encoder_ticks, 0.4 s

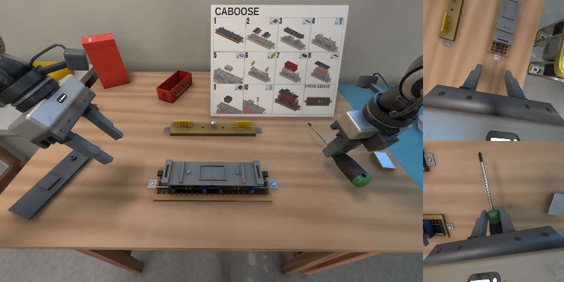R joints 49 72 -45 124 -101 91 36, 385 -294 56, 17 7 -98, 17 -98 -4, 27. L joints 104 73 -96 126 -66 73 -38, 343 194 126, 0 -45 -89, -100 -2 1, 51. Torso joints 455. Base. Head 0 48. Camera 119 0 387, 67 0 -74, 0 -100 0
2606,2865,1533,3455,896,3081,2461,27,3230,2884,955,3479,1295,2874,1611,51,455,0,0,2048,2047,2594

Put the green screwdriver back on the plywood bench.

2537,2898,1501,3463,818,2993,2427,22,3233,2883,956,3481,1294,2875,1615,51,455,0,0,2048,2046,2593
